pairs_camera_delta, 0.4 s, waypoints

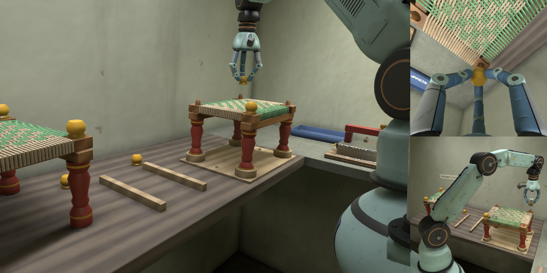R 135 -207 1078, -4 97 26, -88 -16 45, 26, tips 0 -21 146, 18 10 145, -19 11 146. Base. Camera 322, 5 -97 -25

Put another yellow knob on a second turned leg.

position x=-7 y=+28 z=+11 rotation rx=+0.1 ry=+0.0 rz=+0.3 grip=-15 thumb thumb_x=+0 thumb_y=+6 thumb_z=-2 index index_x=-8 index_y=-5 index_z=-3 middle middle_x=+10 middle_y=-4 middle_z=-4 | base forward=+0 left=+0 turn_left=+0.0
